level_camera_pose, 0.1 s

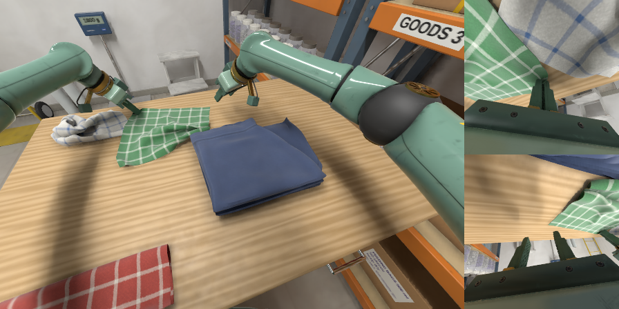R -26 315 527, -41 79 46, -75 -1 -66, 47. L -348 375 522, 26 91 32, -79 1 62, 2. Base. Head 0 50. Camera 1192, 0 77 64, 100 0 0
R494579382459579546425499434047 L413594381526591532421501562002 B500500500 E500500

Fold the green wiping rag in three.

R493579382 L415588377526591531421501562006
